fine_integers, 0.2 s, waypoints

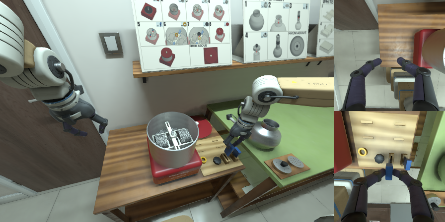R 348 -408 146, 0 0 -100, 1 -100 0, 10, tips 0 -15 146, 0 12 146. L 420 162 326, 24 2 -97, 3 -100 -2, 35, tips 0 26 146, 0 -26 147. Base. Head -14 38. Camera 111 -23 617, 76 -19 -62, -24 -97 0
34843,-40824,14638,31373,223,-2,1040,0,-1463,14557,0,1237,14591,41989,16207,32590,-30971,-362,-3753,3550,0,2612,14634,0,-2597,14657,0,0,0,-2447,6626

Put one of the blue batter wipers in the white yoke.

35657,-38099,19368,31356,291,-268,0,0,-205,14053,0,-556,13792,42047,16257,32559,-30979,-364,-3758,3596,0,2610,14639,0,-2640,14669,-2,-5,-2,-2435,6629
